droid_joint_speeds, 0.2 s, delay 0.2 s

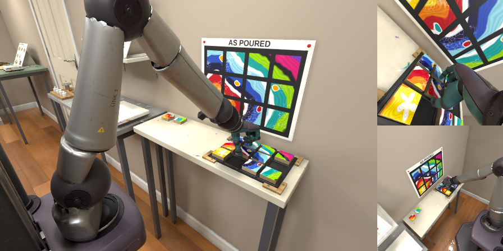R joints 31 22 19 114 65 -4 -87, 565 -121 33, 15 -20 -97, 99 2 15, 38, tips 15 10 124, 15 83 125, 7 43 74, -10 40 66, -22 39 59. Torso joints 565. Base. Camera -20 -402 437, 64 62 -45, 69 -73 -2

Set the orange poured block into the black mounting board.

[-0.64, -0.13, -0.76, -0.03, 0.21, 0.27, -0.05, 0.62, 0.000, 0.000, 0.000, 0.000, 0.000, 0.000, 0.000, 0.000, 0.000, 0.000, 0.000, 0.000, 0.000, 0.000, 0.000, 0.000, 0.000, 0.000, 0.00]
